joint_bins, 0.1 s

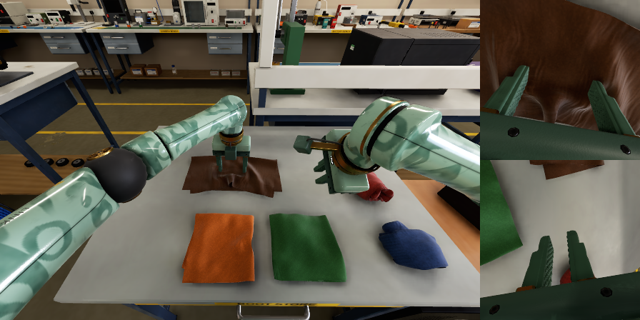R joints 81 46 -59 133 109 -133 32, 484 -188 953, 47 0 -88, 88 0 47, 18. L joints 89 -1 -74 46 104 -111 78, 630 25 827, 1 0 -100, -5 -100 0, 70. Torso joints 229. Base. Head 0 43. Camera 197 0 1268, 73 0 -68, 0 -100 0

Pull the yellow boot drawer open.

128 128 128 128 128 128 128 42 127 128 128 128 128 128 128 149 128 128 128 128 128 128
